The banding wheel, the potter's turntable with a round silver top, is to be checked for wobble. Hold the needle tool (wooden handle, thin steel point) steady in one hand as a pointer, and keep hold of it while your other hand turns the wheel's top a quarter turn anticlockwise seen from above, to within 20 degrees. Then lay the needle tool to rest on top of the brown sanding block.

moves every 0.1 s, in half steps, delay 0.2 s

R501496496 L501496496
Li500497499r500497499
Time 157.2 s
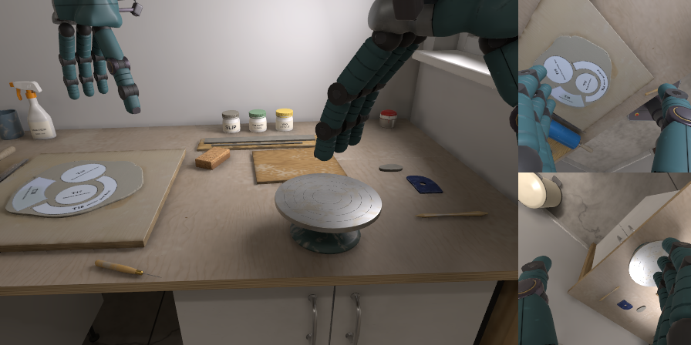C527 R545545343499600499429500570202t500381732i537616735m500616735r463616735e510405251 L408547447500600499572500430202t500620732i537383734m500383734r463383734e380402355

Li500483493r500483493
Li500472487r500472487
Li500462478r500462478
R499498498 Li500473482r500473482
Li500481486r500481486
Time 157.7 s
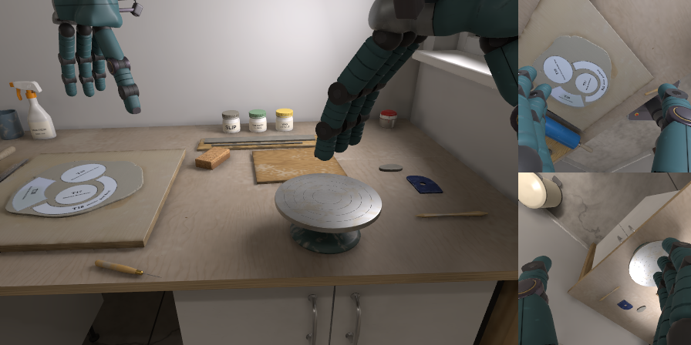C527 R545545343499600499429500570202t500381732i537616735m500616735r463616735e510405251 L408547447500600499572500430202t500620732i537356722m500383734r463356722e380402355

Li500490492r500490492
R499496496
Lt500499500m500501500
R499496498t500506500i500494500m500494500r500494500 L500498494500502500500t500494500m500506500
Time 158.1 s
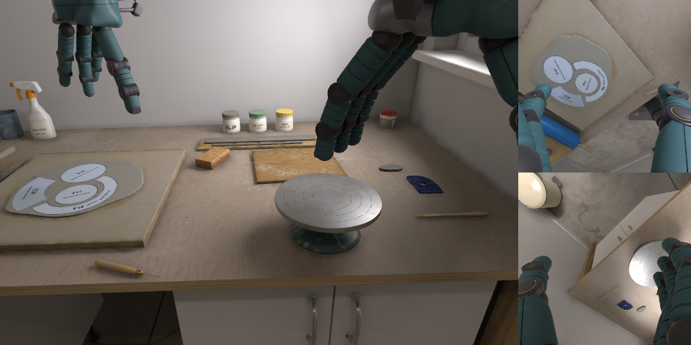C527 R545545344499600499429500570202t500381732i537616735m500616735r463616735e510405252 L408547447500600499572500430202t500620732i537336707m500383734r463336707e380402355

R500496500502500499500t500511500i500489500m500489500r500489500 L501500489500506500500t500488500m500512500
R502498506502498499500t500511500i500489500m500489500r500489500 L503508482502510499500t500489500m500512500
R501498510504498499500t500509499i500489499m500489499r500489499 L506514473502516499500t500490500m500511500
R502496518505496496500t500507499i500489499m500489499r500489499 L508524460502526499500t500493500m500511500
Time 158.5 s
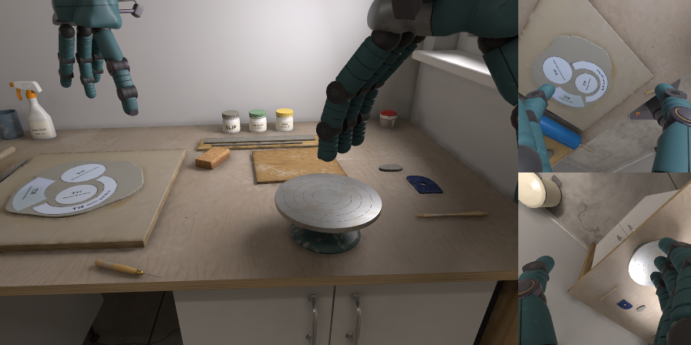C527 R545545344500600500428500570187t500391732i537606735m500606735r463606735e510405252 L408548446500600500569500427186t500609732i537338708m500395735r463338708e380401355

R503496522507496496500t500506500i500489500m500489500r500489500 L510532451502532499500t500494500m500511500
R503498529507496496500t500507500i500488500m500488500r500488500 L511538442502536499500t500494499m500511499
R503500530508494493500t500508500i500487500m500487500r500487500 L512542438502540499500t500493499m500511500
R504504534508494493500t500508500i500488500m500488500r500488500 L514542437501542497500t500492499m500512500
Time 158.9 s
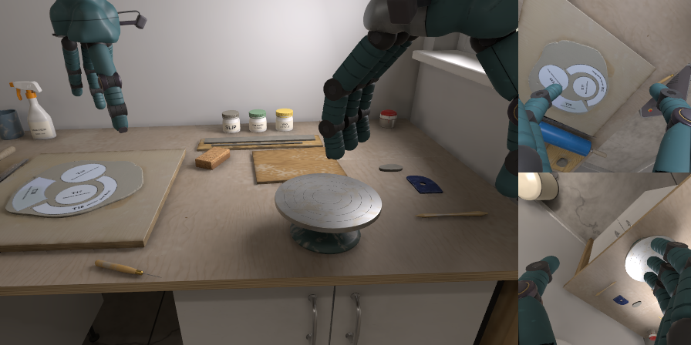C527 R546545350502600503427499568166t500398732i537593735m500593735r463593735e509406253 L411555437501600501550501414165t500601733i537338708m500408735r463338708e378399352

R504506534508494493500t500509500i500488500m500488500r500488500 L513544435499542498500t500492500m500513500
R504510532511494495500t500509499i500488500m500488500r500488500 L513544435500542500500t500491500m500512500
R504514532511494495500t500510499i500488500m500488500r500488500 L516544436502542499500t500491500m500512500
R505516530509496495500t500510500i500488500m500488500r500488500 L515542435502542499500t500491500m500512500
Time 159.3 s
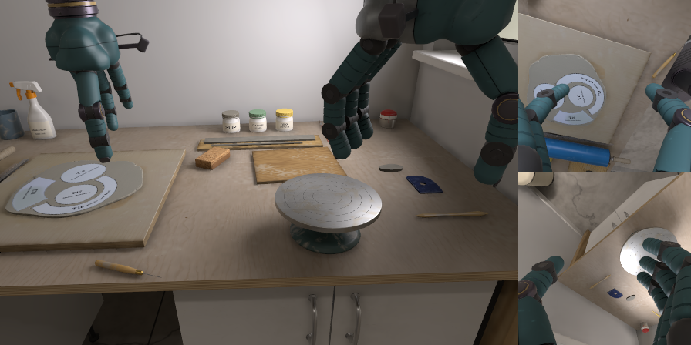C527 R547547357506600508424499565144t500407732i537579734m500579734r463579734e509407256 L413565425502600502524502403145t500594732i537338708m500421734r463338708e376398352

R503518529508496493500t500511500i500488500m500488500r500488500 L513542435500540500500t500491500m500512500
R503520529508494493500t500511500i500488500m500488500r500488500 L514544437500540500500t500490500m500512500
R500522527508494493500t500512500i500488500m500488500r500488500 L514544437502540499500t500489500m500512500
R502522527509496495500t500512500i500488500m500488500r500488500 L513544435502542499500t500489500m500512500
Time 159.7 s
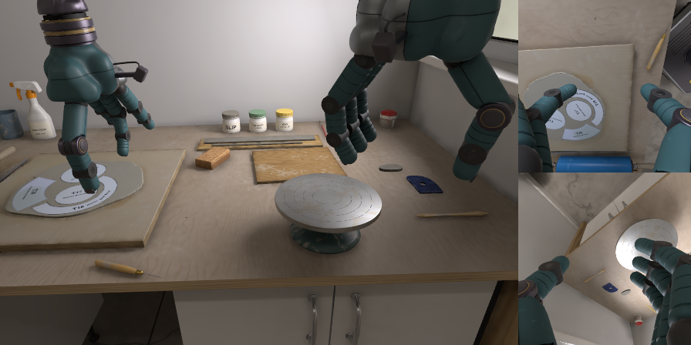C527 R548551364509599513422499562118t500418732i537565734m500565734r463565734e509410259 L416575412503600503492503400121t500584732i537338708m500435734r463338708e377398352

R501524523509496495500t500511500i500488500m500488500r500488500 L513542435502542499500t500490500m500512498
R503526522506496494500t500512500i500488500m500488500r500488500 L513544435502540499500t500490500m500512491
R503526522506496494500t500512500i500488500m500488500r500488500 L514544437503540501500t500489500m500511485
R503526522507496496500t500512500i500488500m500488500r500488500 L513546440501536502500t500488500m500512479
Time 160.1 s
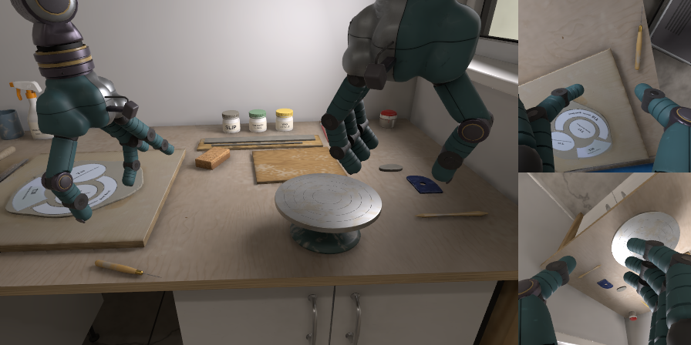C527 R549558372512597519419499559088t500433732i537549735m500549735r463549735e509414264 L419586397504600505457506410090t500571732i537338708m500452732r463338708e381400353

R504528520507496496500t500512500i500488500m500488500r500488500 L513548441501532502500t500488500m500511485
R503524518507496496500t500512500i500488500m500488500r500488500 L512548444500524500500t500488500m500504491
R500520515505498496500t500512500i500490500m500490500r500490500 L509544449502518499500t500488494m500503497
R500518513505498496500t500512500i500495500m500495500r500495500 L508538458502512499500t500488487m500503499
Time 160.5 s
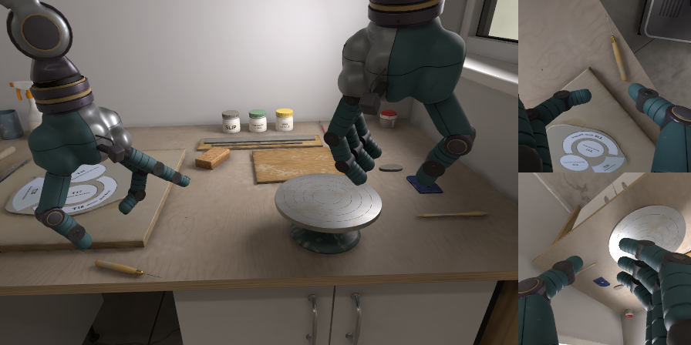C527 R550563377514596522418499557063t500445732i537536735m500536735r463536735e509417267 L422596387505600505437507422066t500559732i537338708m500465712r463338708e388404355

R499514511t500512500i500497500m500497500r500497500 L507536462501506502500t500489483m500503500
R500510508503498497500t500512500 L506530473t500488481
R502508506t500512500 L504522478t500489487
R501506502t500502500i500498500m500498500r500498500 L502514485500500500500t500496500i500499499m500503499r500499499
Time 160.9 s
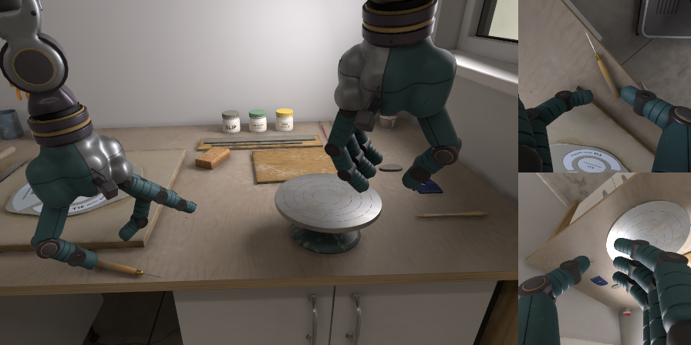C527 R550568380516596525417499556042t500459732i537529735m500529735r463529735e509419270 L423605379505600505432507427047t500543718i537338708m500468710r463338708e401409355

R500502500502498499500t500507498i500495499m500495499r500495499 L500508487i500503502m500510496r500503502
Rt500504500i500499500m500499500r500499500 L502502493t500504501i500498498m500500501r500498498
R499496498502500499500t500507498i500498499m500498499r500498499 Lt500500495m500497501
Rt500511497i500496499m500496499r500496499 Lt500498495
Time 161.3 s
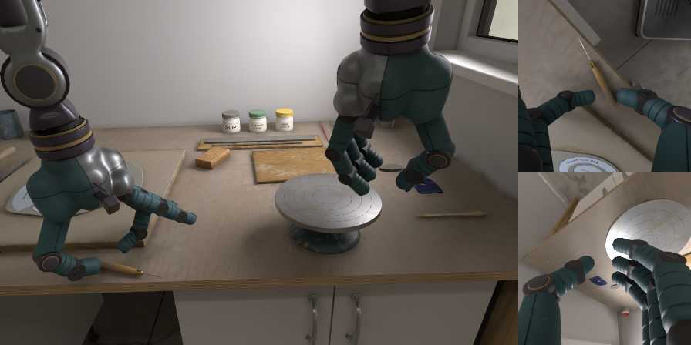C527 R550570381516595526416500554030t500468731i537525734m500525734r463525734e509421271 L424609376505600505432507427035t500537713i537343713m500474708r463343713e408412355

Rt500500501i500501500m500501500r500501500
Ri500503501m500503501r500503501 Lt500497499m500501500
Lt500498500i500495496m500500501r500495496
L501496496m500500501
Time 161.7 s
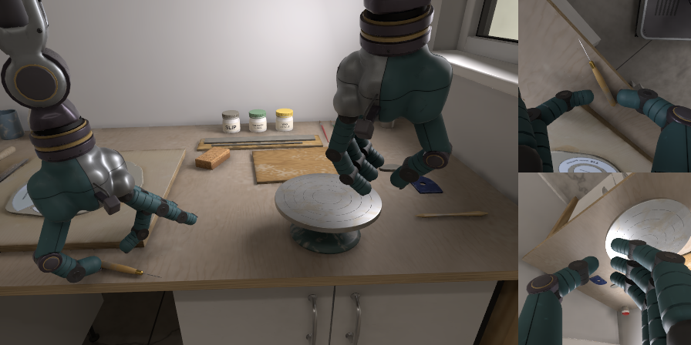C527 R550570381517595526416500555025t500472731i537525734m500525734r463525734e509421271 L424609376505600505432507427039t500536708i537339710m500469710r463339710e408412355

R500494494t500499500 L500494494i500497497m500499500r500497497
R500492494
hold
hold
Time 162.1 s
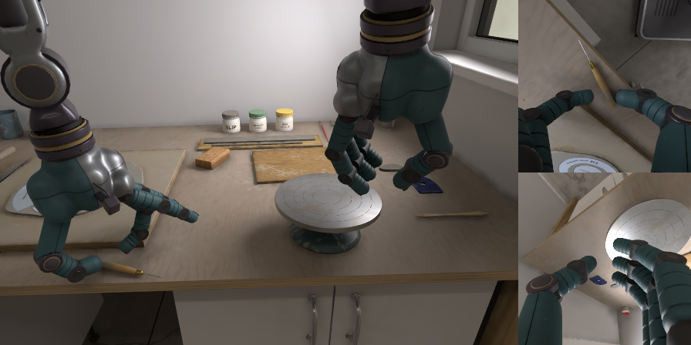C527 R550569381517595526416500555029t500470732i537527735m500527735r463527735e509420271 L424609376505600505432507427038t500534708i537335706m500469711r463335706e408412355

hold
hold
L501500497
R499496496 L502504499
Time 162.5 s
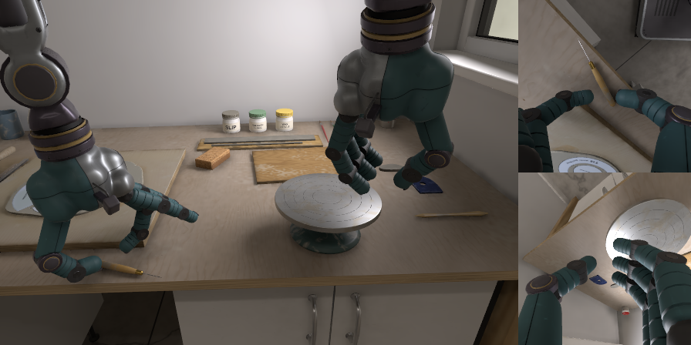C527 R550569381517595526416500555030t500470732i537527735m500527735r463527735e509420271 L424609376505600505432507427038t500534708i537335706m500469711r463335706e408412355

L503506501
L503506501
L504506501500502500500
L504508501
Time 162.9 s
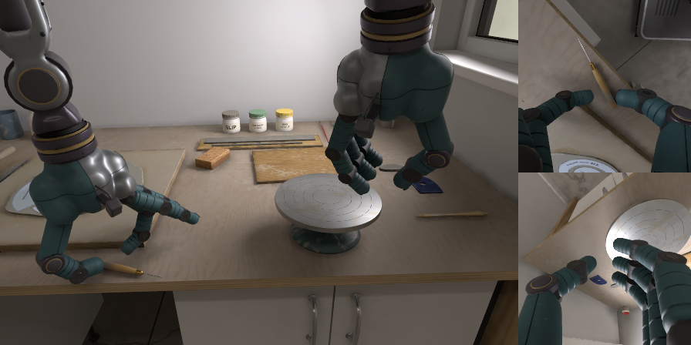C527 R550569381517595526416500555030t500470732i537527735m500527735r463527735e509420271 L425611377505600505432507427038t500534708i537335706m500469711r463335706e409414356

L502508499500500500500
L499508498
L499506498
L499508498
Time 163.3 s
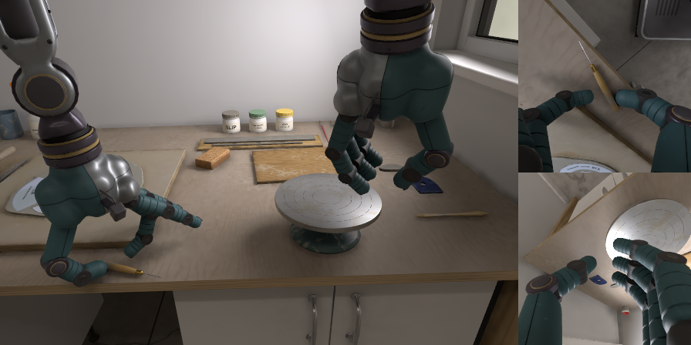C527 R550569381517595526416500555030t500470732i537527735m500527735r463527735e509420271 L425613377505600505431507428038t500534708i537335706m500469711r463335706e410416357

L499508498
L499508498
L499508498
L499496498
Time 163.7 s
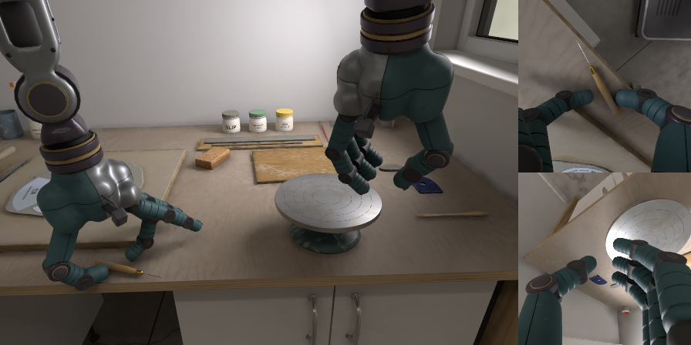C527 R550569381517595526416500555030t500470732i537527735m500527735r463527735e509420271 L425615377505600505431507428038t500534708i537335706m500469711r463335706e411418358

hold
hold
L499498496
hold
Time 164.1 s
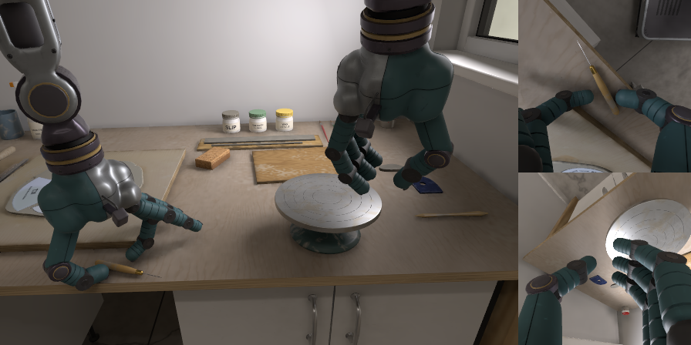C527 R550569381517595526416500555030t500470732i537527735m500527735r463527735e509420271 L425616377505600505431507428037t500534708i537335706m500469711r463335706e412418358

hold
Lt500499500m500501500
Lt500495500m500505500
hold
Lm500505500
Lt500497500m500505500
Lt500497500m500505500
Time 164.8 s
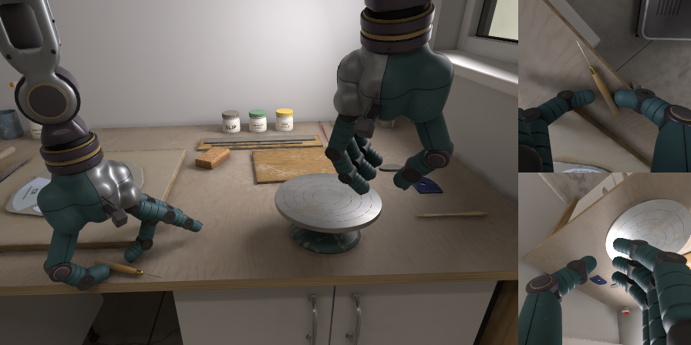C527 R550569381517595526416500555030t500470732i537527735m500527735r463527735e509420271 L425616377505600505431507428029t500530708i537335706m500473711r463335706e412418358

Lt500497500m500505500
Lt500496500m500505500
Lt500496500m500505500
Lt500496500m500505500
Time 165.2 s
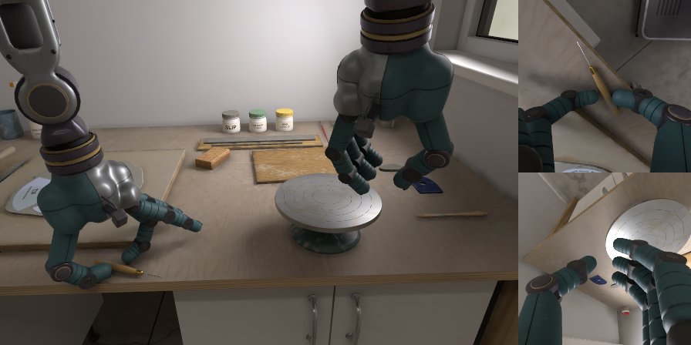C527 R550569381517595526416500555030t500470732i537527735m500527735r463527735e509420271 L425616377505600505431507428021t500527708i537335706m500478710r463335706e412418358

Lt500496500m500505500
Lt500496500m500505500
Lt500495499m500505500
Lt500499499m500501500
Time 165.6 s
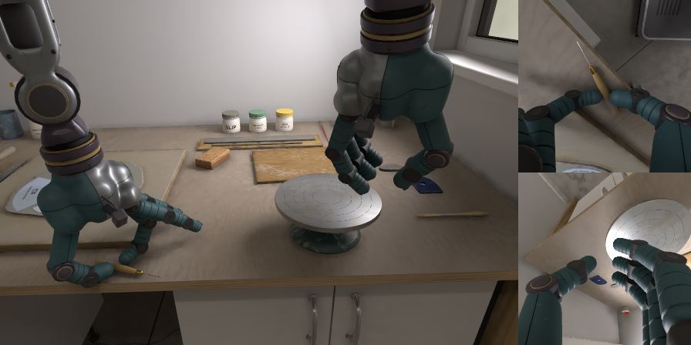C527 R550569381517595526416500555030t500470732i537527735m500527735r463527735e509420271 L425616377505600505431507428011t500523708i537335706m500484711r463335706e412418358

Li500502502m500502498r500502502
Lt500499498i500508507m500504497r500508507
Lt500497498i500510508m500506496r500510508
Li500510508r500510508
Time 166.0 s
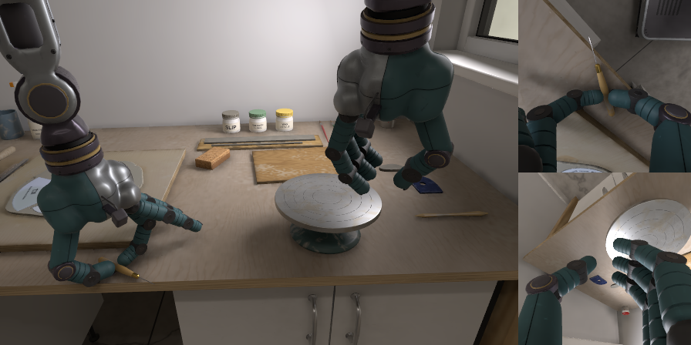C527 R550569381517595526416500555030t500470732i537527735m500527735r463527735e509420271 L425615377505600505431507428008t500522708i537336706m500486711r463336706e412418358

Lt500496499i500510508m500505498r500510508
Li500510507r500510507
Li500511507r500511507
Lt500496499i500511507m500506498r500511507
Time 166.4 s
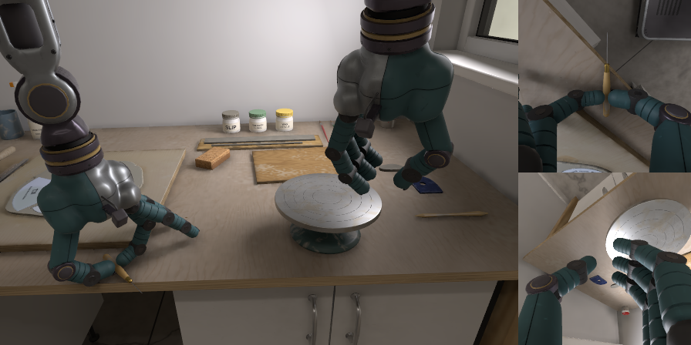C527 R550569381517595526416500555030t500470732i537527735m500527735r463527735e509420271 L425616377505600505431507428004t500520707i537349717m500488709r463349717e412418358

L501492496i500511507r500511507
L501486496i500511506r500511506
L502472499i500511506r500511506
L504456505
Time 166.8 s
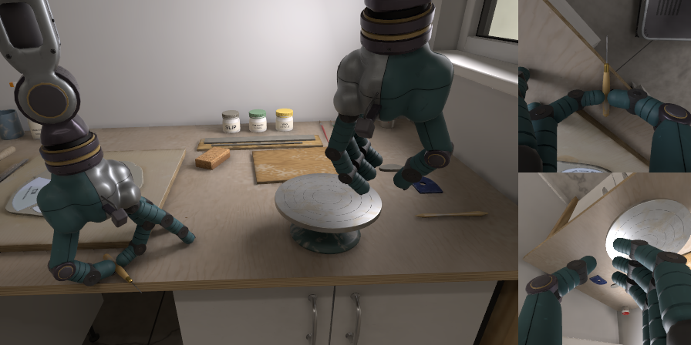C527 R550569381517595526416500555030t500470732i537527735m500527735r463527735e509420271 L425615377505600505431507428004t500520708i537362726m500488710r463362726e411417357

L519446519i500508503m500506496r500508503
L535448539499500503500
L553458561
L564472577
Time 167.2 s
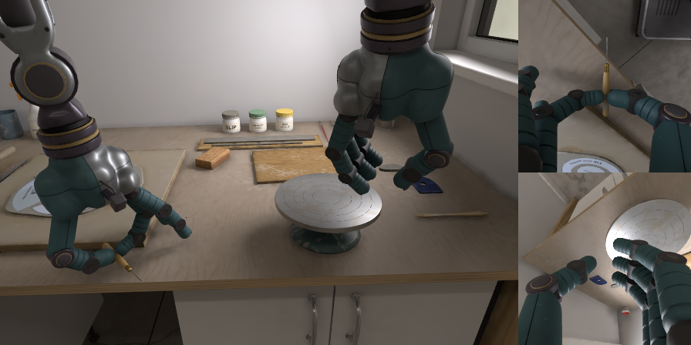C527 R550569381517595526416500555030t500470732i537527735m500527735r463527735e509420271 L428606380505600505431507428004t500520708i537374731m500488710r463374731e404410355

L570482583498502501500
L572486584498502501500
L572486582
L572486582501500497500
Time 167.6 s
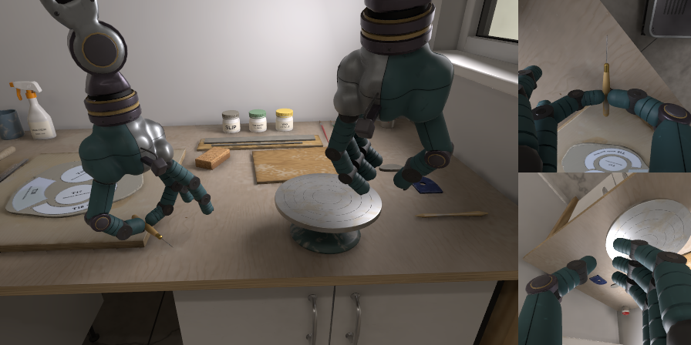C527 R550569381517595526416500555030t500470732i537527735m500527735r463527735e509420271 L440601394502600503431504428004t500520708i537376732m500488710r463376732e399413360

R501494496 L572488582501500497500
L572488582
R497498499 L572488582504500499500
R492502500 L572488582504500499500
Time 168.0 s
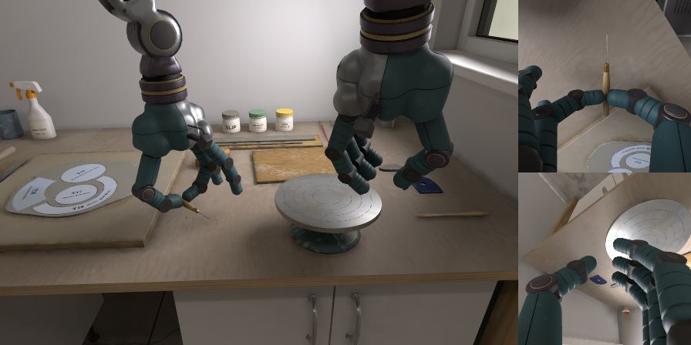C527 R550569381517595526416500555030t500470732i537527735m500527735r463527735e509420271 L455599412501600500430501428004t500520708i537376732m500488710r463376732e401423367

R483510505 L574488582504500499500
R472518511 L572488582504500499500
R467526515 L573488574504500499500
R467530515 L572490563
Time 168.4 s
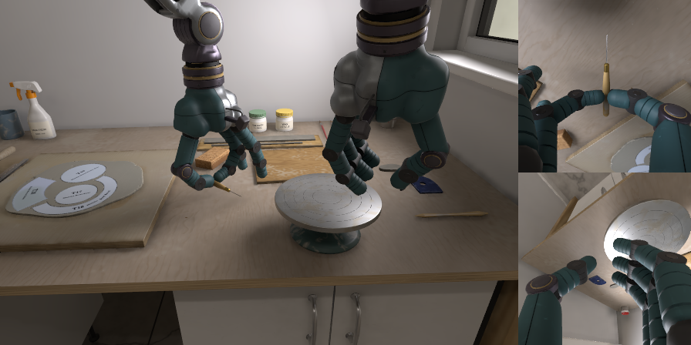C527 R547571382516595526416499555030t500470732i537527735m500527735r463527735e507421273 L472597432500600499430499428004t500520708i537376732m500488710r463376732e410441372

R474530510 L569492539506502498500
R485526505 L560494513
R492518500500500500500 L544496493506500498500
R497512497 L527496485
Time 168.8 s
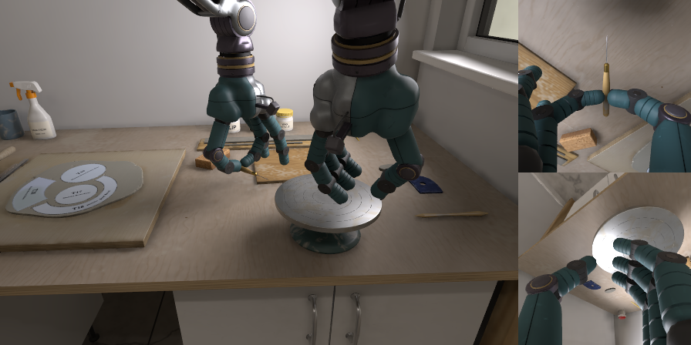C527 R542578386517595526416500555030t500470732i537527735m500527735r463527735e504424279 L487596444499600497430498429004t500520708i537376732m500488710r463376732e420456373

R499504496 L511496488
hold
hold
hold
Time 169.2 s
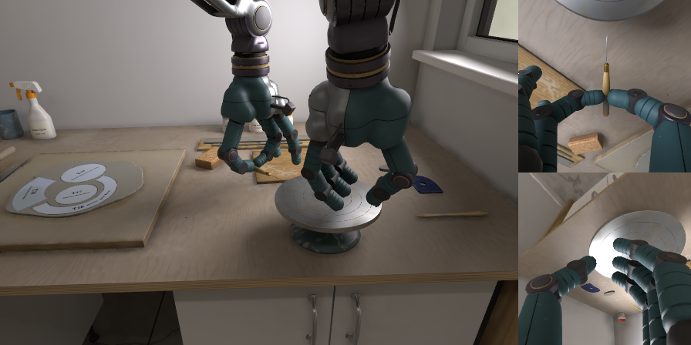C527 R541581386517595526416500555030t500470732i537527735m500527735r463527735e504425280 L492595442499600499430499428004t500520708i537376732m500488710r463376732e422455372

hold
R499498498 L501496496
R499504496
R499508496
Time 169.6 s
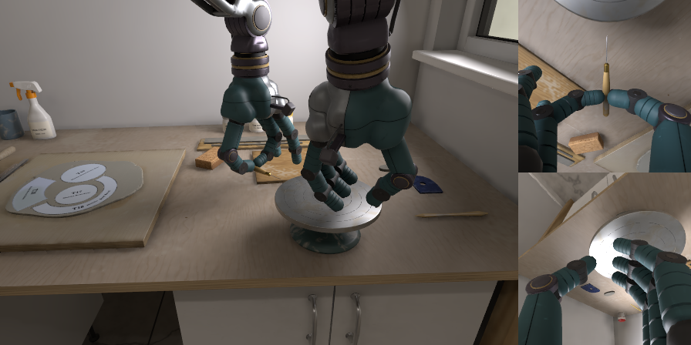C527 R541581386517595526416500555030t500470732i537527735m500527735r463527735e504425280 L492595442500600500430500428004t500520708i537376732m500488710r463376732e422455372

R501510496
R499508498
R499508498
R499506498
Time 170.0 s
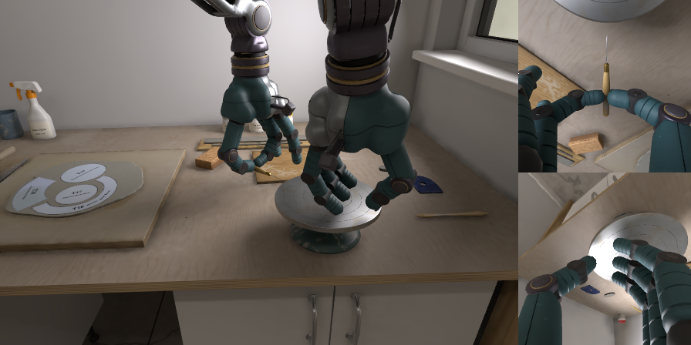C527 R541583386517595526416500555030t500470732i537527735m500527735r463527735e504427281 L492595442500600500430500428004t500520708i537376732m500488710r463376732e422455372

R499496496
hold
hold
hold
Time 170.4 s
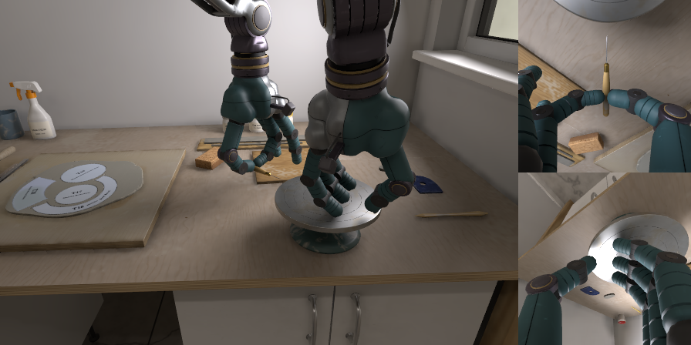C527 R541584386517595526416500555030t500470732i537527734m500527735r463527735e504427281 L492595442500600500430500428004t500520708i537376732m500488710r463376732e422455372

Ri500501500
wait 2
R503498497
R505498496
R512500498
R521500500i500501501
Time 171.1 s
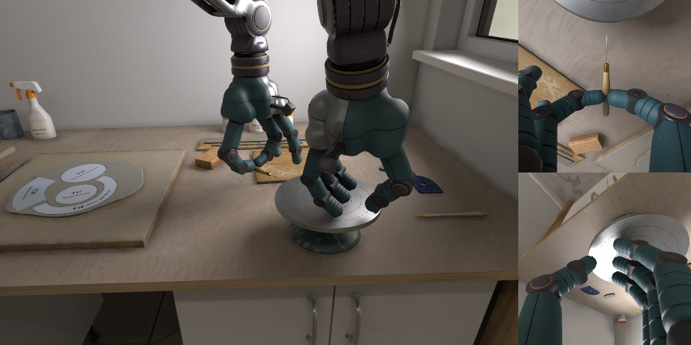C527 R541584386517595526416500555030t500470732i537528734m500527735r463527735e505427281 L492595442500600500430500428004t500520708i537376732m500488710r463376732e422455372

R534498502
R544498507
R548500514
R547500523
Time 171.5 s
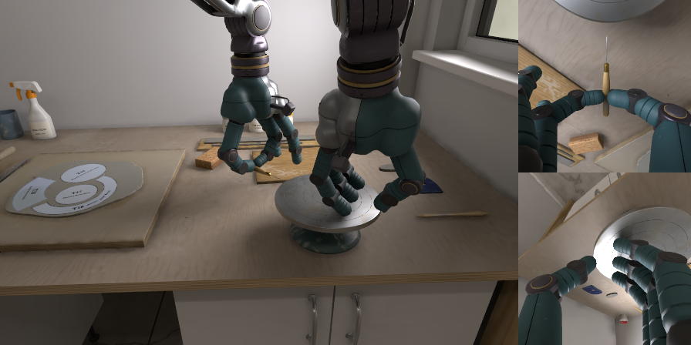C527 R546584387517595525416500555030t500470732i537528735m500527735r463527735e507429280 L492595442500600500430500428004t500520708i537376732m500488710r463376732e422455372

R545500530
R542500535
R535500539 Li500500501m500507496r500500501
R528500542
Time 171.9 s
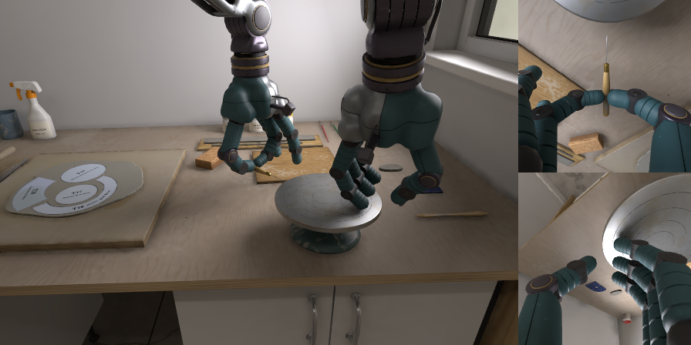C527 R557584394516596525416499555030t500470732i537529735m500527735r463527735e513440282 L492595442500600500430500428004t500520708i537376732m500488710r463376732e422455372

R519498542
R514498540i500499500
R508500533
R503500524
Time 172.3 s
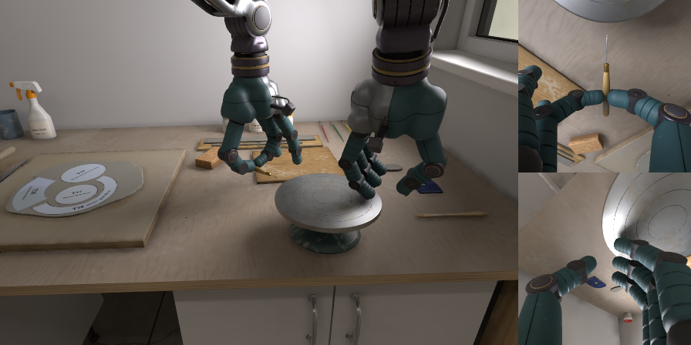C527 R561584403515596525416499555030t500470732i537529735m500527735r463527735e513450287 L492596442500600500430500428004t500520708i537375732m500488710r463375732e422454372

R500498515
hold
Ri500499500
hold
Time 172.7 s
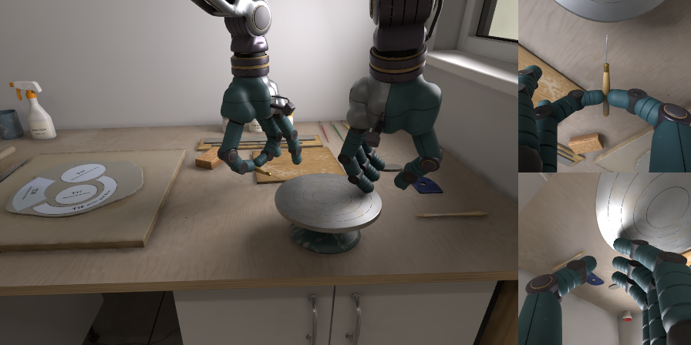C527 R561584407516596525416499555030t500470732i537528735m500527735r463527735e511454289 L492595442500600500430500428004t500520708i537375732m500488710r463375732e422454372

R501500497501500497500
R501496497 L496496501500498500500
R501490496 L491496511502496499500
R501476496 L479496527504490499500
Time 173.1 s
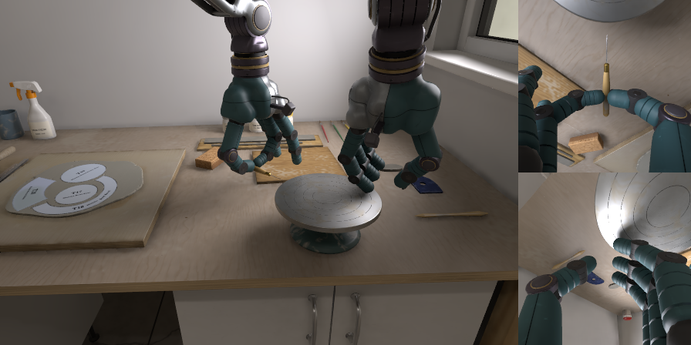C527 R562584407516595526416500555030t500470732i537527735m500527735r463527735e511453289 L492595442500600500431500428004t500520708i537376732m500488710r463375732e422455372

R499462496 L468496546507484496500
R502450487 L455496564509478495500
R513442473i500501500 L447496577511474495500
R524440457 L445496584510472493500
